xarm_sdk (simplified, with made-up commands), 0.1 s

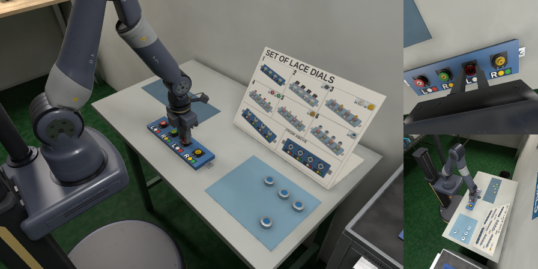R 398 -53 42, 1 1 -100, 1 -100 -1, 25. Base. Camera -6 -703 710, 45 61 -65, 77 -63 -6
arm.set_servo_cartesian([397.9, -52.9, 42.1, -179.7, -0.3, 0.8])
arm.set_gripper_position(192)
base.move(0.0, 0.0, 0.0)

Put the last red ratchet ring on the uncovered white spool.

arm.set_servo_cartesian([398.0, -53.6, 38.8, -179.7, -0.4, 0.8])
arm.set_gripper_position(162)
base.move(0.2, 0.2, 0.0)
